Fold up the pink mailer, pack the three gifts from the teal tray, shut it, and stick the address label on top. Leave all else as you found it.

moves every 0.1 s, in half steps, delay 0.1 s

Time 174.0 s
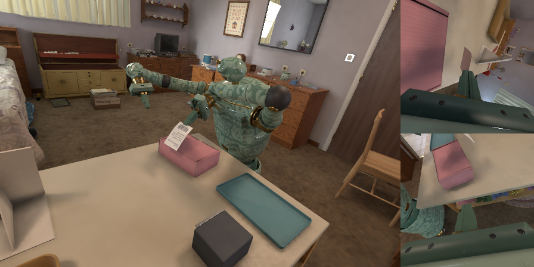C527 R451601502544571445422500438000e458586594 L500591445443555438463416460000e579547427

L438500520500510500500 B484502522
L440498521500510500500 B485502523
L438498520500510502500 B485502523
L440498521500510502500 B485502522
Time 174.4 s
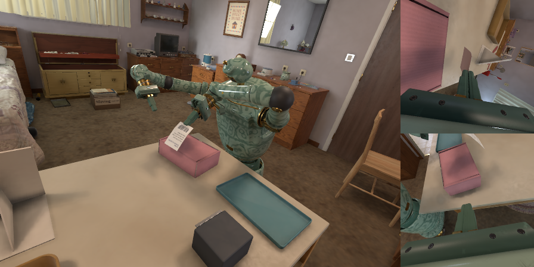C527 R461601495547571448426500433000e462586587 L500591445444555438463416459000e584548431

L444498519500510502500 B485502520
L450498518500508500500 B487501518
L455498515500508500500 B488501516
L459500514 B490502514
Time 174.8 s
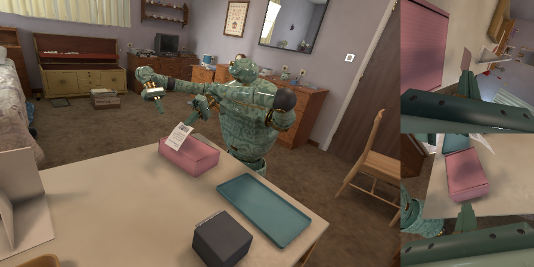C527 R471601489551571451430500428000e466586581 L501591445444555438463416459000e589550436

L470498509500504502500 B492501512
L481498507500504502500 B494501509
L487500506 B496501505
L495498503
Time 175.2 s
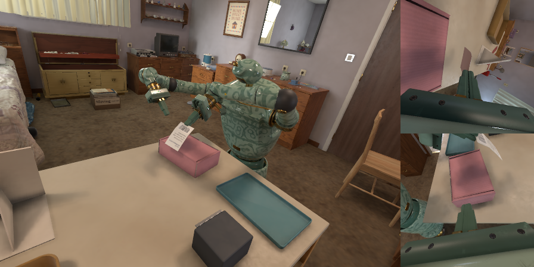C527 R477601486552571452433500426000e469586578 L501591445444555438464416459000e592552439

hold
hold
hold
L504498503
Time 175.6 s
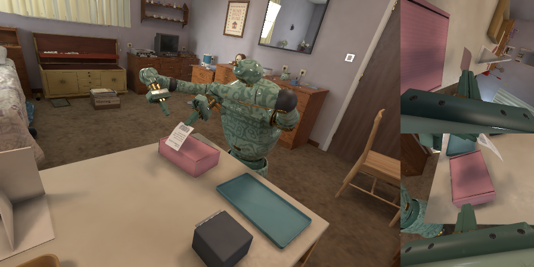C527 R477601486553571453433500426000e469586578 L501591445444554438464416459000e592552440

L510502512
L518506525
L528510537
L535514546
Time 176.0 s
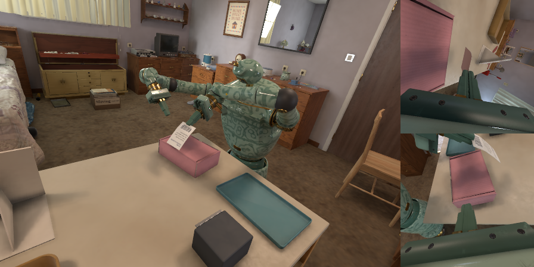C527 R477601486553571453433500426000e469586578 L504592449443554438464416459000e592551440

L537522546
L532530542
L522532528
R502500498 L512530514
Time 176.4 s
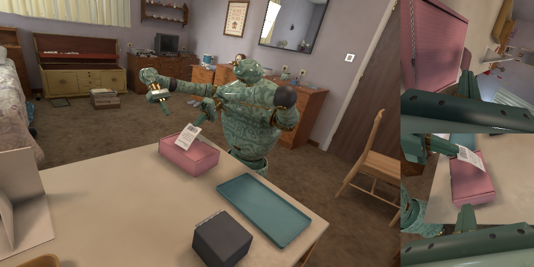C527 R477601486553571453433500426000e469586578 L511598458443554438464416460000e592549442

R511502482 L510528512
R521506461 L512526514
R532510440 L514526514
R538512427 L514528512e491500507
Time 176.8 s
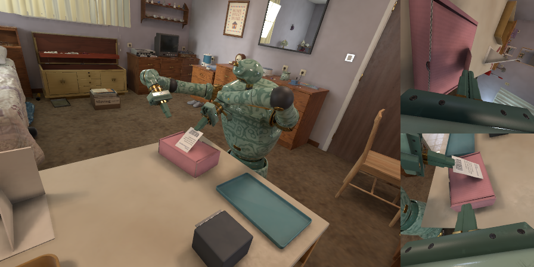C527 R480602480553571453433500425000e470586574 L513604460443554438464416459000e589551443

R541514422 L512530512e490494513
R541514420500502500500 L510530512e488496512
R542514418 L509530509
R541516420 L507528507
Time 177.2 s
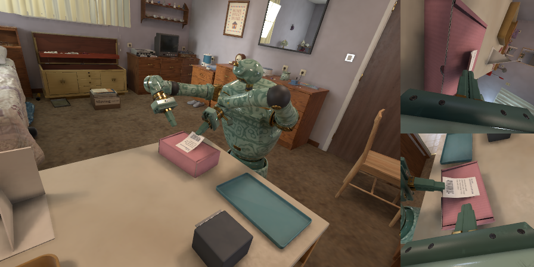C527 R489605463553571453433500426000e473587559 L515611463443554438464416459000e587550445

R540530425 L505524505
R539542435 L503520505e491502507
R530542454 Le494496509
R518534477 L502504502
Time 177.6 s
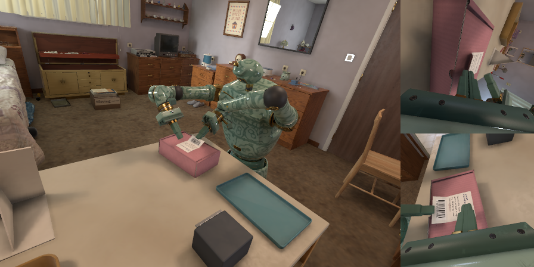C527 R497612448552571453433500425000e480589545 L516615463443554438464416460000e584552446

R508526491500502500500
R502516498
R502512500
R500510500
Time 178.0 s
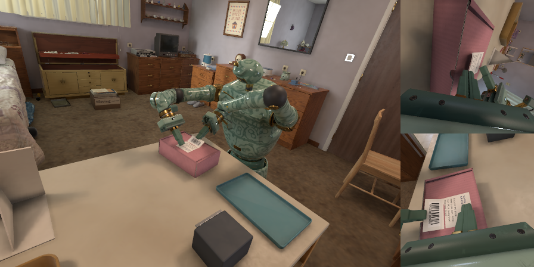C527 R499617446552571453433500426000e481592543 L516616464443554438464416460000e584551446

R500506500
hold
hold
hold
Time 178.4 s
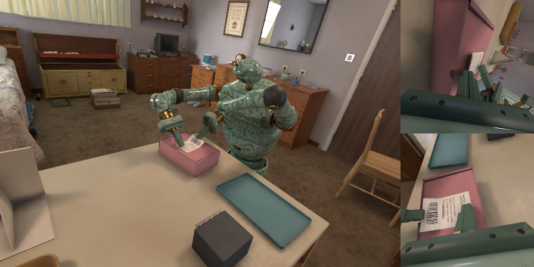C527 R499619446552571453433500426000e481593543 L516616464443554438464416460000e584551446

R500504500
R500508500
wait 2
L502498500500500498510
R500506500 L502496500500500498514
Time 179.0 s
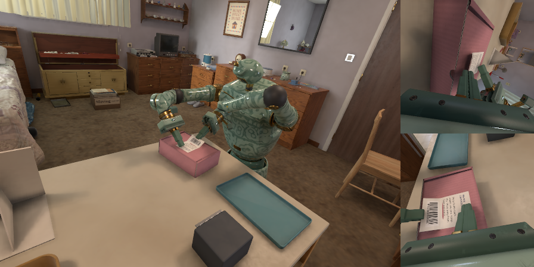C527 R499619446552571452433500426000e481593543 L516615464443554438464416460000e584551446

L502494500
L503492505
L510492512
L521492522502500498500
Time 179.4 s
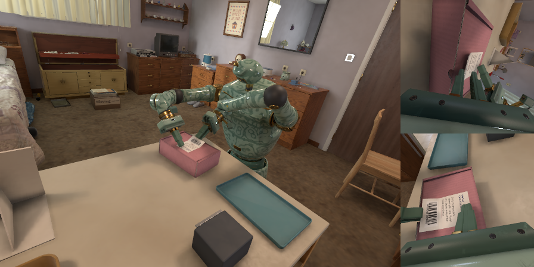C527 R498619446552571452433500426000e481593543 L516615464444554438464416460014e584551446

L532494527507500495500
L542498527510500489500
L545510519514500486500
L543522509517500484500
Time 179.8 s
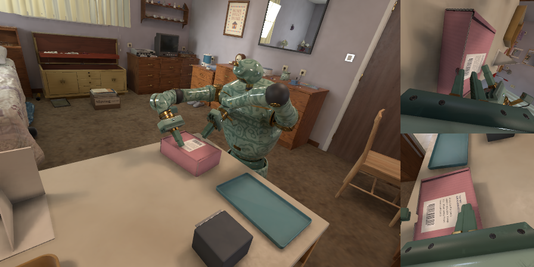C527 R499619446552571452433500426000e481593543 L524614469446560441460420455014e586549447

L530536493519500483500
R502506502 L513542480519500483500
R507506509 L501538480514500486500
R516506517 L496526485510500489500
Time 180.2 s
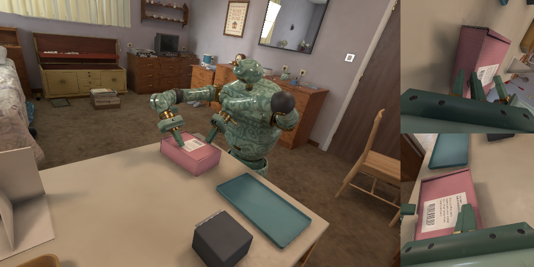C527 R499619446552571452433500426000e481593543 L528622467454573450451432446015e590554439

R522506526
R526506528 L497518491
R527506531 L499516492503498496500
R529506531
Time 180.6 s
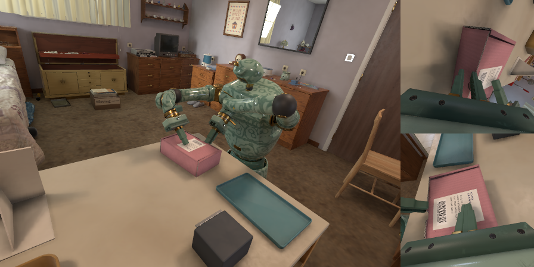C527 R504619452552571452432499426000e478595548 L528622467455575452449434444015e591556437

R531506533
R531506533
R529506531
R527506531
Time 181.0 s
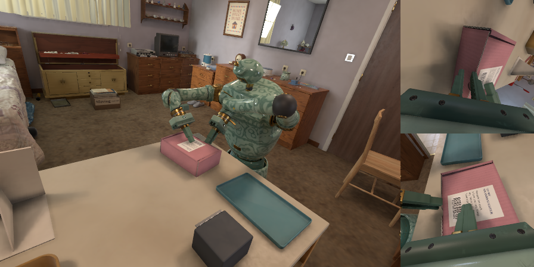C527 R510619459552571452432499426000e475597555 L528622467455575452449434444015e592556437

R522506524
R516506517
R509506508
R504502503 L499512494
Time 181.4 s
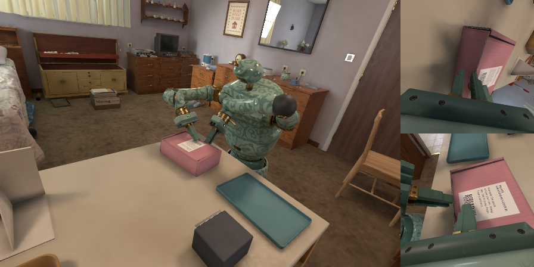C527 R515619464552571452432499426000e473598560 L528622467455575452449434444015e592556437

R500484500 L508498499505498493500
R496460501 L520478503508498491500
R484434512 L529448495508498491500
R470424524500498500515 L535424481507500493511
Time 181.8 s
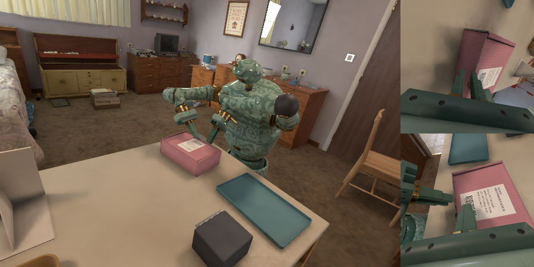C527 R514614464552571452433500426000e473596560 L531619467458579454447438442014e593555436

R450434536 L538426464507500493500
R436450544500500500517 L543438446507500493519
R428458547 L547446437507498493500
R430460547500500500514 L549450435507498493510
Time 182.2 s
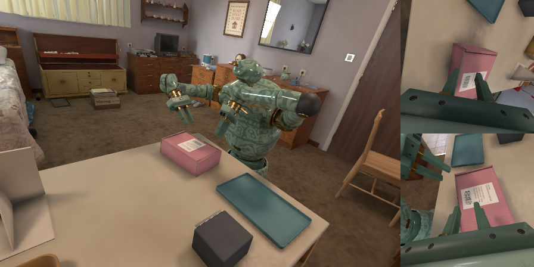C527 R502601472552571452433500426029e471588566 L539605458462583459444444439035e610551432

R429460549 L549454433507500493500
R432464548500500502507 L549456435505500493505e577516486
R443470537 L539464448505500493500e554516491
R461480526 L526476464505500495500e529514495
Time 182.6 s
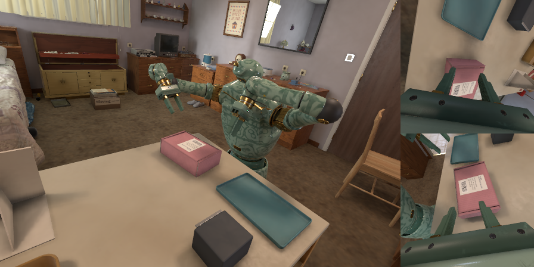C527 R487593482552571452432499426050e470584574 L550595444466587463442450436050e629553428

R480490513 L513486480503498496500e513508496
hold
hold
L500500502500500500500
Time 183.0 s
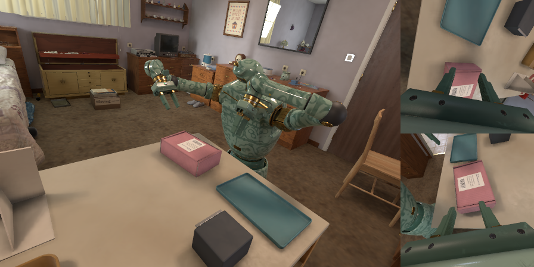C527 R483591485552571452432499426050e470581576 L552592440468588465441453435050e633555427

hold
L502500500
hold
hold
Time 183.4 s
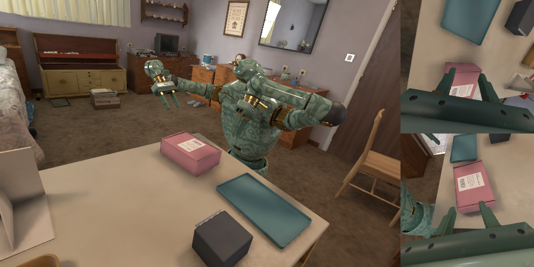C527 R483591485552571452432500426050e470581576 L552593440468588465441453435050e633555427

hold
hold
hold
hold
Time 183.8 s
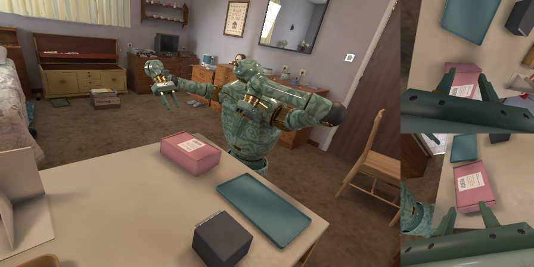C527 R483591485552571452432500426050e470581576 L552593440468588465441453435050e633555427

done
